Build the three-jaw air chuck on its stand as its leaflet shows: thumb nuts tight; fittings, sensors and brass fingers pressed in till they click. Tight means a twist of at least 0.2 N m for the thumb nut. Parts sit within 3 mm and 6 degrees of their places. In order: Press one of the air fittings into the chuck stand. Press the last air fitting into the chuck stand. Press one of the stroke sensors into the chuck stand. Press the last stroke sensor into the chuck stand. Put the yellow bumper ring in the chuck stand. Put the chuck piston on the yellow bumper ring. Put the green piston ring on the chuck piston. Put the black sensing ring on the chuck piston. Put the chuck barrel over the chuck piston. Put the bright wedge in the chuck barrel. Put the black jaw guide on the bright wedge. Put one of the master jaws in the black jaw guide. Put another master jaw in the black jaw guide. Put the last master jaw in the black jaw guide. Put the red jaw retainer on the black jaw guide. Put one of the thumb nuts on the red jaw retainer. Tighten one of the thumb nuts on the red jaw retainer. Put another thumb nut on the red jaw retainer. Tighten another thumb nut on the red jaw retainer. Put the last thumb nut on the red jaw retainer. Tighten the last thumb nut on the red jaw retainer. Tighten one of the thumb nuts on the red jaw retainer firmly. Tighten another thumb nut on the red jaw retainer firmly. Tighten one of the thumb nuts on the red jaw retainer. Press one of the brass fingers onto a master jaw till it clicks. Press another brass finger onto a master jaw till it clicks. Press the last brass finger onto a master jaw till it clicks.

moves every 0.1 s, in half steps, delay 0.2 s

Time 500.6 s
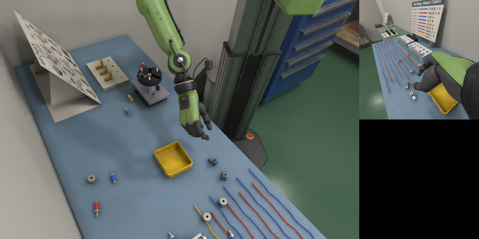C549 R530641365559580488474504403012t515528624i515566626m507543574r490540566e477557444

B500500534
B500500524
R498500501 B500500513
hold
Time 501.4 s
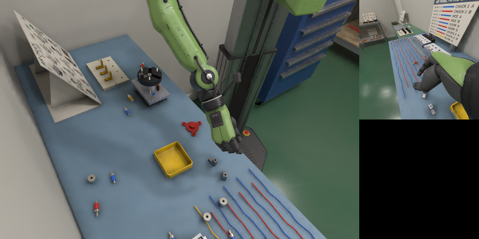C549 R550641356560580497490504401012t515528624i515566626m507543574r490540566e486557425

hold
R493502496497506503500t500497500i500502500
R486506490492514506500
R480508489490522508500t500498500
R476512490491526510500
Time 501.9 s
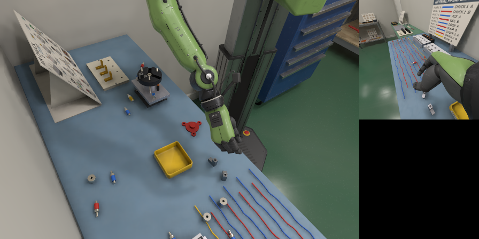C549 R549642355559581496488503401012t515527624i515566626m507543574r490540566e485558426

R471514493491530512500
R470516495492532515500
R473516501497534514500
R474518506499534514500
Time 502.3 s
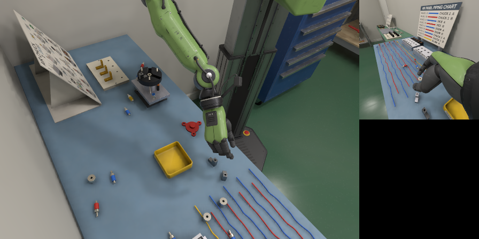C549 R543645352549584478467494406015t515525624i515568626m507543574r490540566e485571436

R478520513503532513500
R483522520505532512500
R489524526510532511500
R494526532514530512500
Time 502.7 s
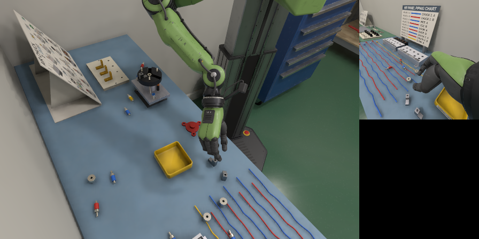C549 R537649354534589468447490416015t515525624i515568626m507543574r490540566e489585444

R502524533516528508500
R506520534515524506500
R510518533516518504500
R511514530516514504500
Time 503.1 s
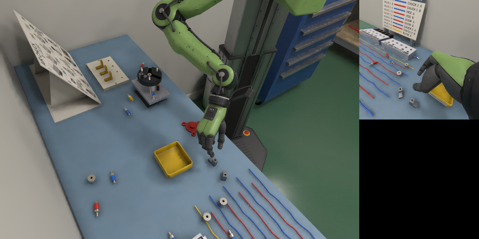C549 R535654360521593471430494429015t515525624i515568626m507543574r490540566e497599450

R513512524512512501500
R510508519510508500500
R506506510
R503502503502502500500
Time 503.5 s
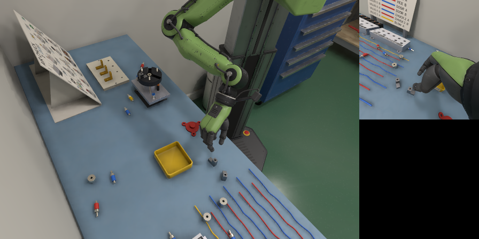C549 R537657366517596478424498435015t515525624i515568626m507543574r490540566e502605452

hold
R500500500
hold
hold
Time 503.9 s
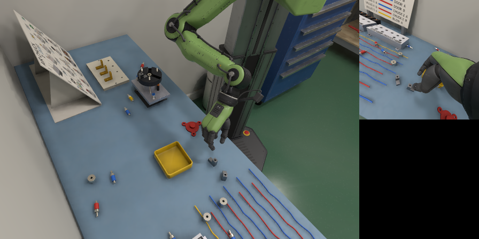C549 R538657368516597480422500437015t515525624i515568626m507543574r490540566e504607453

R503498495
R505494489500502500500
R507494487
R507496489500502500500
hold
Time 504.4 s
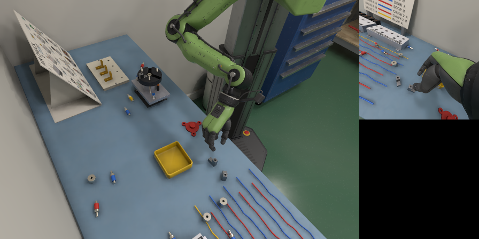C549 R538657366516597480422500438015t515525624i515568626m507543574r490540566e505608452

R500498498
hold
hold
hold
R502508500e500510500
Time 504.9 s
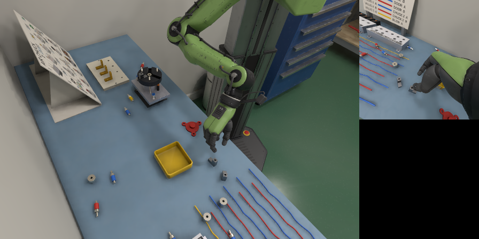C549 R539656365516597480421500438015t515525624i515568626m507543574r490540566e507610451

R500524500e500526500
R500540502e502540500
R500552500e503548503
R502558500e505552503
R502554500e506550501
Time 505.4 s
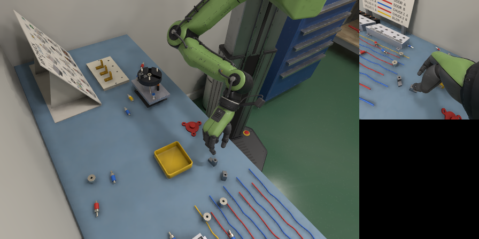C549 R539662365516597480421500438015t515525624i515568626m507543574r490540566e507617451

R502546500e502546500
R502544500e500544500
R500538500e499542498
R500524500e497532497
